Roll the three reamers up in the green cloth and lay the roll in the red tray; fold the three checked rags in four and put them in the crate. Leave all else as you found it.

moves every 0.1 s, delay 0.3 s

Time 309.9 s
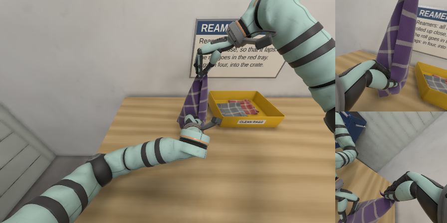C539 R526536345487599505406486530000t512537605i518541605m503542607e595537294 L533585342568554549558500419000t513463605i519457606m503460607e448588292 E500530

R498498498499506500500 L489497492499503503500
R498498497499508500500 L485496490499504504500
R497499497499510501500 L482495489499504504500
R497499496499512501500 L479494488498504504500e486511494
R497499495498512500500i497481490 L477493488498505505500e487515491
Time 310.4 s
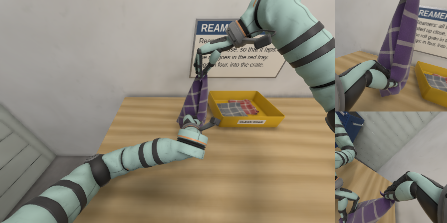C539 R526536345487599504407486535000t512537605i518541605m503542607e595536293 L531585340568556547557501418000t513463605i519457606m503460607e446589292 E500530

R497499495498512500500 L476493489499505505500
R495499495498513501500 L475492489499505505500
R495499494498513501500 L474491490498505506500
R495499493498513500500 L474490492498506506500
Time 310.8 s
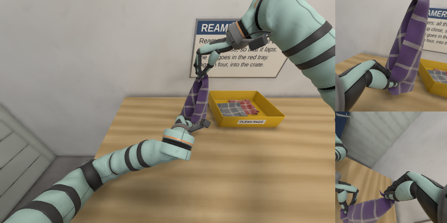C539 R526537344487599505414486548000t512537605i518541605m503542607e598535292 L524583336568561542551502414000t513463605i519457606m503460607e440593290 E500530

R495500493498513500500 L472490492498506505500e476494501
R495500492498513501500 L470489493498505505500e475492501
R493499491498513501500 L470487493498505506500e476492500
R493500490498513500500 L470486493498505506500e476490499
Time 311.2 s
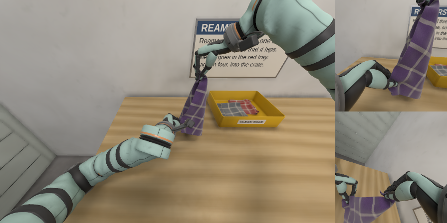C539 R524537342487599504427488567000t512537605i518541605m503541607e600532290 L511580331565568534542504410000t514462605i519456606m503461606e432594288 E500530

R494500490499513500500 L470485494498505505500e475488499
R494500490498512501500 L471485494498505505500
R493500489498512501500 L472484494498506506500
R493501489498513500500 L474483495498506506500
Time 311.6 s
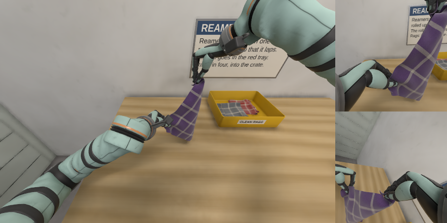C539 R521538339487599504442490581000t512537605i518541605m503541606e601529288 L498575328562574527535505406000t514462605i519456606m503461606e421591288 E500530

R493500489498513500500 L476483495498505505500
R494500489498513500500 L477483495498505505500
R494500489498513500500 L479482494499506506500
R494499489498513501500 L481481495499506506500
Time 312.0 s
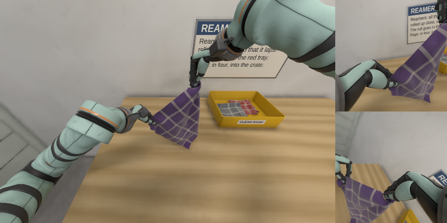C538 R519539335487599503459491591000t512537605i518541605m504540606e600524288 L485569325557580519526505404000t514462605i519456606m503461606e410584288 E500530

R494499488498513501500 L482480495498505505500e487481499
R494500488498513500500 L482479495498505505500e488481499
R494500488498512500500 L483479495498505505500e488479499
R494500487498512501500t504529485 L484478495498506506500e489478498
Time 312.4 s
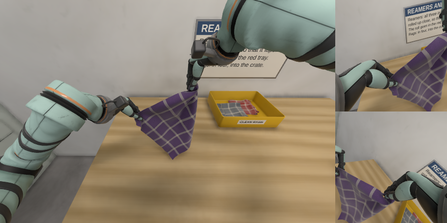C538 R516539330487599503479494598000t512537605i518541605m504540606e597518287 L476562323552585513517505402000t514462605i519456606m503462606e401574287 E500530

R494500487498513500500 L485476496498506506500e492477499
R494500487498513500500 L486476495498505505500
R495500489499511500500 L489479495499505504500
R496499490499509500500 L491481497499504504500
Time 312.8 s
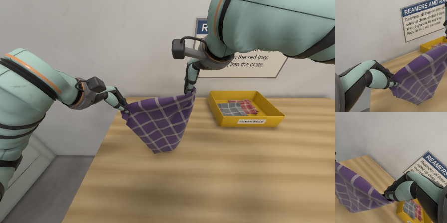C539 R514540326486599503496497600000t512537605i518542605m504540606e592511286 L469554321547588507510503401000t514462605i519456606m503462606e395564286 E500530

R497500492499508501500 L494484498499503503500
R498499494499506501500 L496488497500502502500
R500498496 L498493498500501501500
hold
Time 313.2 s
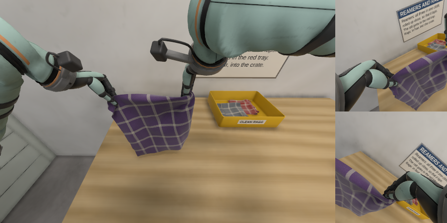C539 R511541321487599503514499599000t512538605i518542605m504539606e587504285 L463545320540592502502501400000t514462605i519455606m503462606e391554285 E500530

hold
hold
hold
R501499498 L502498499
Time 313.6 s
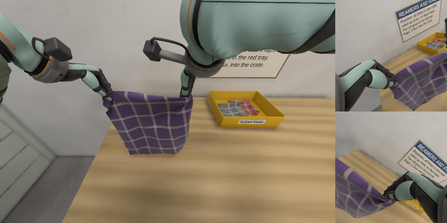C538 R510541319486599503521500598000t512538605i518542606m504539606e586502284 L461541319538592500499500400000t514462605i519455606m503462606e391552285 E500530

L502499499
hold
hold
hold
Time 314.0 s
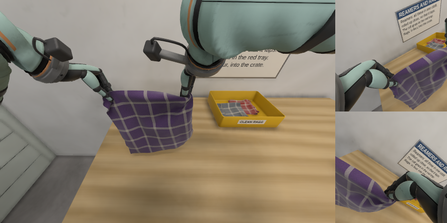C539 R510541319486599503521500598000t512538605i518542606m504539606e586502284 L461541319538592500499500400000t514462605i519455606m503462606e391551285 E500530

hold
hold
hold
hold
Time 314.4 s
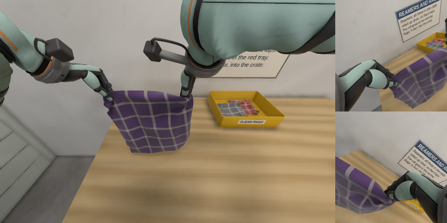C539 R510541319486599503521500598000t512538605i518542606m504539606e586502284 L461542319538592500499500400000t514462605i519455606m503462606e391552285 E500530

hold
hold
hold
hold
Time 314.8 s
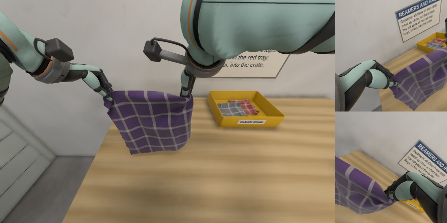C539 R510541319486599503521500598000t512538605i518542606m504539606e586502284 L461542319538592500499500400000t514462605i519455606m503462606e391552285 E500530

hold
hold
hold
hold
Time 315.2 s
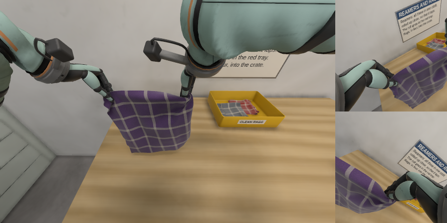C539 R510541319486599503521500598000t512538605i518542606m504539606e586502284 L461542319538592500499500400000t514462605i519455606m503462606e391552285 E500530

hold
hold
hold
hold
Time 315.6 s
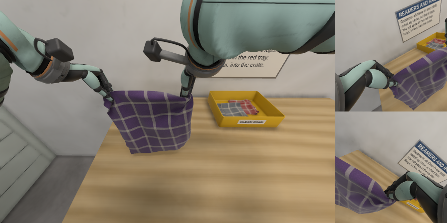C539 R510541319486599503521500598000t512538605i518542606m504539606e586502284 L461542319538592500499500400000t514462605i519455606m503462606e391552285 E500530

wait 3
B499501500
B490505500
B477512499
B467519498
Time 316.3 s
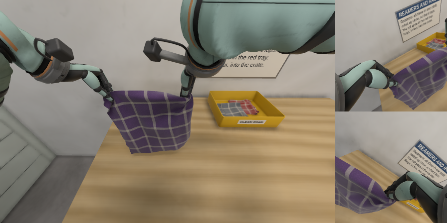C539 R510541319486599503521500598000t512538605i518542606m504539606e586502284 L461542319538592500499500400000t514462605i519455606m503462606e391552285 E500530

L495495490501500500500 B463521498
B466518498
B477512499
hold
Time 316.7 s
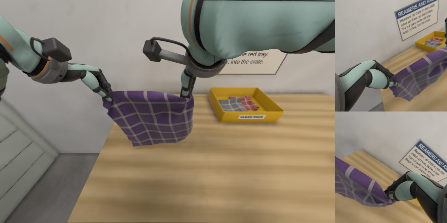C539 R510541318486599503521500598000t512538605i518542606m504539606e586502284 L461541318538593500499500400000t514462605i519455606m503462606e391551285 E500530

hold
L506501508
hold
hold
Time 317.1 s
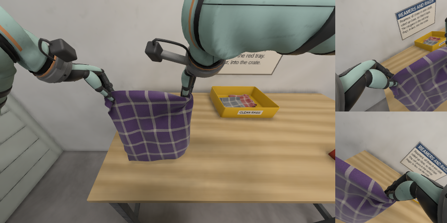C538 R511540320487599504521499598000t512538605i518542606m504539606e588503288 L462541320538592500499501400000t514462605i519455606m503462606e393552289 E500530

hold
hold
hold
hold
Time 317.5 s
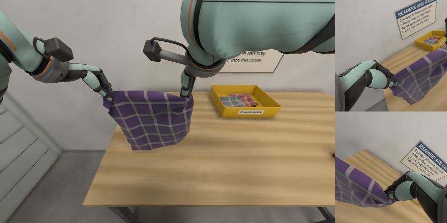C539 R510541319486599503521500598000t512538605i518542606m504539606e585502283 L461542319538593500499500400000t514462605i519455606m503462606e390551284 E500530

hold
hold
hold
hold
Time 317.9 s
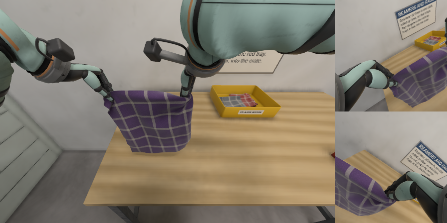C539 R510541319486599503521500598000t512538605i518542606m504539606e586502284 L461542319538593500499500400000t514462605i519455606m503462606e391551284 E500530

hold
hold
R504500498500503500500 L504500498
R508502495500507500500 L507500495
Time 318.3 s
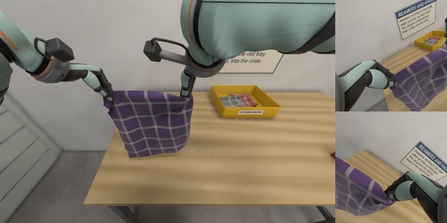C538 R510541319486599503521500598000t512538605i518542606m504539606e586502284 L461541319538593500499500400000t514462605i519455606m503462606e391551285 E500530

R511503492500510499500 L509500492
R512504491499511499500 L511501491
R512504492499512499500 L511501491
R513505493499512499500 L511501492
